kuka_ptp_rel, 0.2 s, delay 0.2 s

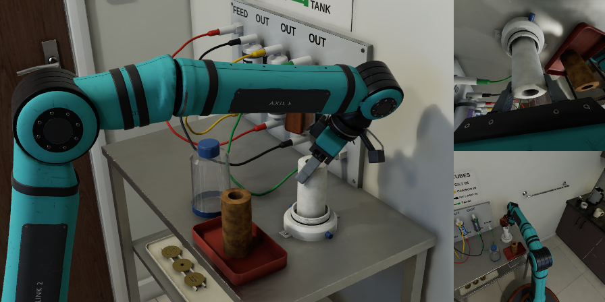R joints 1 9 91 24 102 -132, 669 80 137, -35 40 -85, -75 -66 0, 58. Camera 182 -844 719, 29 84 -46, 94 -34 -4

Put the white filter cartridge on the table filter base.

PTP_REL {A1 -0.04, A2 -0.11, A3 0.03, A4 -0.17, A5 -0.19, A6 -0.02}
GRIP(78.1)
